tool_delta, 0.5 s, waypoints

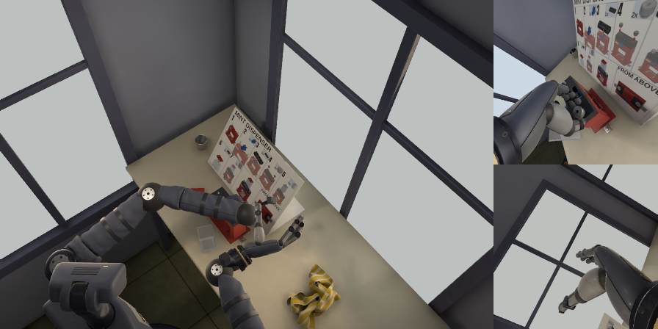R 85 1133 567, 31 -23 92, 95 0 -32, 96, tips 15 -12 123, 21 106 124, 4 106 125, -13 107 122, -28 104 102. L -35 1511 755, 1 100 0, 47 0 -88, 30, tips 15 -24 124, 24 -69 125, 7 -70 126, -10 -40 66, -22 -39 60. Base. Camera 1686, 0 84 54, 100 0 0

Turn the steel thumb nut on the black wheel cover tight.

R500500500500500500500 L498501501500499474474t501486497i499508499m499511498r500499498l501499498 B500500500
